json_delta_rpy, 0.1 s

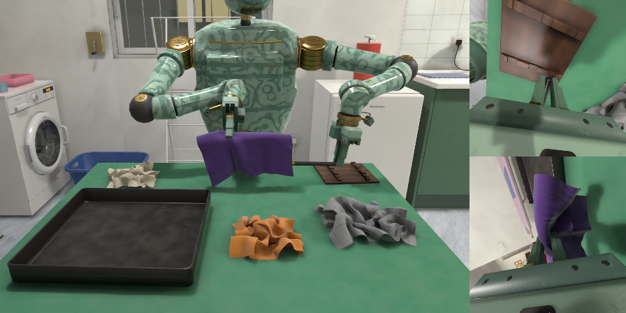R 460 -31 156, 88 2 -48, -48 -3 -88, 15. L 391 306 61, 3 -13 -99, 97 26 0, 12. Base. Camera 1461 57 479, -93 -7 -36, -7 100 -1

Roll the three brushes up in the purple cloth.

{"right": {"position": {"x": -4.8, "y": 0.7, "z": 3.2}, "rotation": {"roll": -0.1, "pitch": 3.8, "yaw": 0.1}, "grip": 0.11}, "left": {"position": {"x": 3.0, "y": 9.7, "z": 1.6}, "rotation": {"roll": 0.2, "pitch": 0.4, "yaw": -1.1}, "grip": 0.04}}
